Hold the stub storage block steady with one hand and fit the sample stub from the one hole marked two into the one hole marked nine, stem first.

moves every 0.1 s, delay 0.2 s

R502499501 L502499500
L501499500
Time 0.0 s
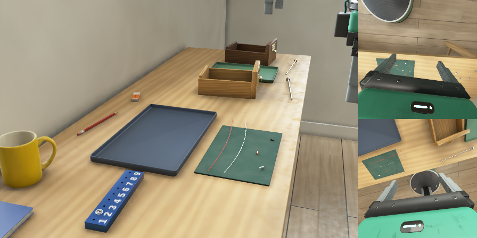C523 R563534508501600500544499590110e630490572 L574553401501600500456500410110e606524318

R501499500 L497499500501498500500
R501499500 L492499499502495500500
L486499499503492500500
L479500498505490500500e498510502
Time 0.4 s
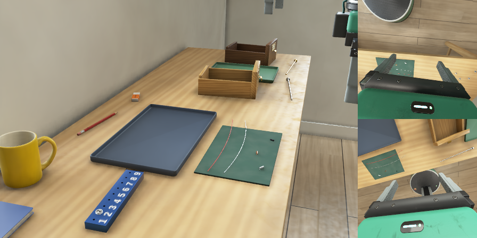C523 R563534507501600500544499590110e629490572 L572553401501600501458501409110e606525318

L473501496506487500500e498517502
L468503495507484499500e496518504
L463505494507482499500e494518506
L459508493507480498500e492521508
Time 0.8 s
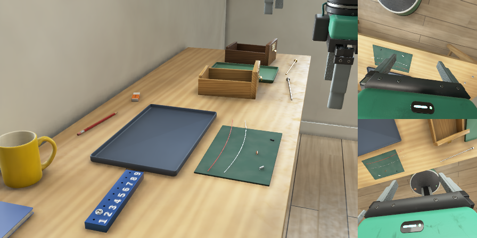C523 R563534507501600500544499590110e629490571 L562554400501600509474508404110e605529319

L455511492507478497500e490522510
L453515493507477497500e487523513
L451519493507477496500e485525516
L449523495506476495500e481524520
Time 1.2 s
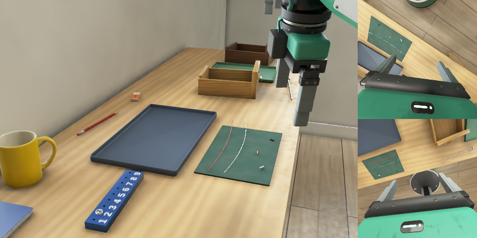C523 R563534507501600500544499590110e629490572 L543558397501598519505519402110e602538322

L449526497505476494500e478521523
L451528500504477493500e476518526
L452529503502478493500e473516530
L453529507500479493500e471512533
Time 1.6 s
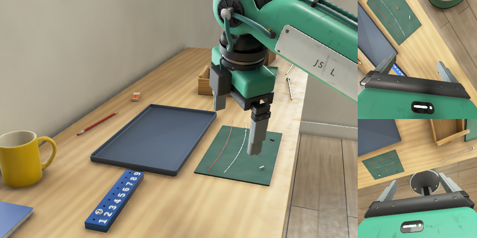C523 R563534507501600500544499590110e630490572 L521569395502596528541525412110e594548330

L455528509498480494500e470507535
L459525510496481494500e471502535
L463521511494482495500e471498536
L465517511493483496500e472494536
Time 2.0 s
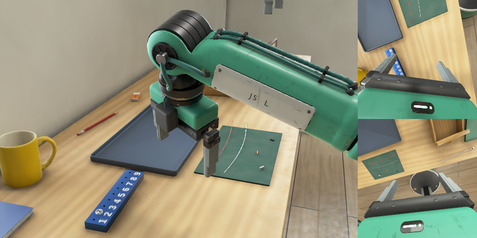C523 R563534508501600500544499590110e630490572 L500582397504596528568518429110e582553344

L468511510493484497500e474490535
L471506508492486498500e477487534
L474501506491487499500e479485533
L477497505491488500500e482483530
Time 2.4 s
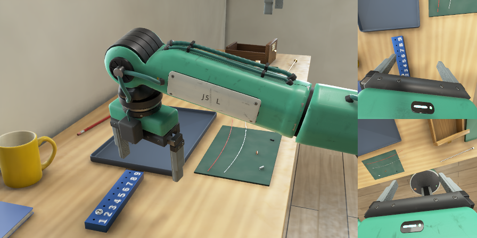C523 R563534508501600500544499590110e630490572 L485589401505598520584507446110e571550358

L480494503492489501500e485484527
L483492500493490502500e487485523
L486491499493492502500e489487522
L490490499494493502500e490489519
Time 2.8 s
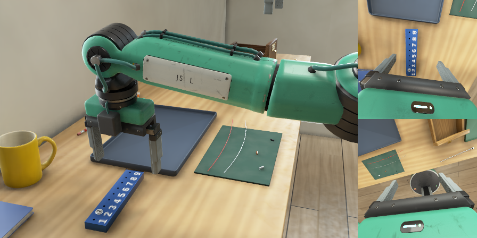C523 R563534508501600500544499590110e630490572 L474588403503600508592501462110e563543370

L493492500496495501500e494489515
L496494499497497501500
hold
hold
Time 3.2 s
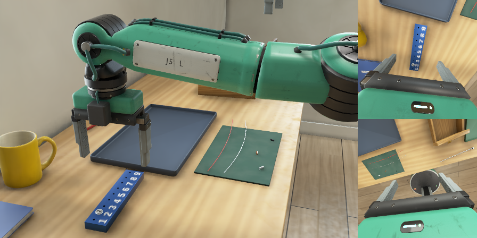C523 R563534508501600500544499590110e630490572 L470585402501600501595500470110e560538376

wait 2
L502498501
L503497501
L503496501
hold
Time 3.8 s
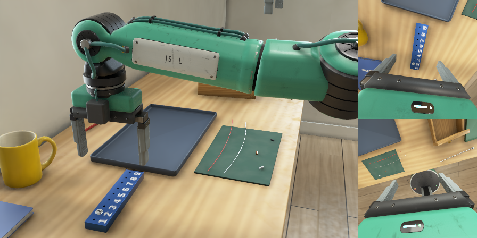C523 R563534507501600500544499590110e630490572 L469585402500600500596500471110e559537377

hold
L502499501500500500481
L502503501
L502508500500499500469
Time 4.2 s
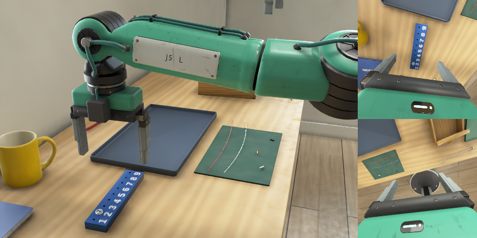C523 R563534507501600500544499590110e630490572 L470584402500600500596500471110e559537377

L502516500
L502524500500500500492
L502531500500500501500
L502533500500499501500
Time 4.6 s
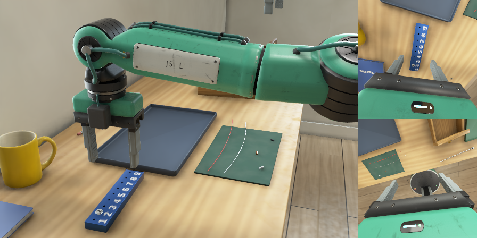C523 R563534507501600500544499590110e630490572 L470588402500600500596500471072e560539377

L502528501
L502522501
L502514501
L502508500
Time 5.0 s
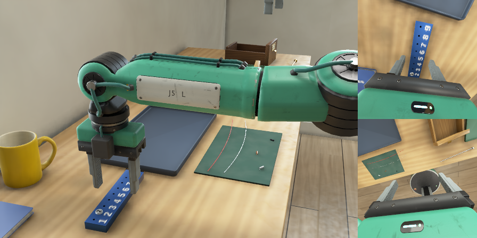C523 R563534507501600500544499590110e630490572 L470602402500600500596500472064e561545378

L502502500
hold
hold
L502498500500500500460
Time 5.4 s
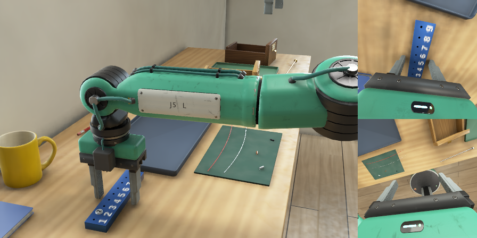C523 R563534507501600500544499590110e630490572 L470607402500600500596500472064e561547379

L502498500500500500460
L502498501500500500460
L502498501499500500460
hold
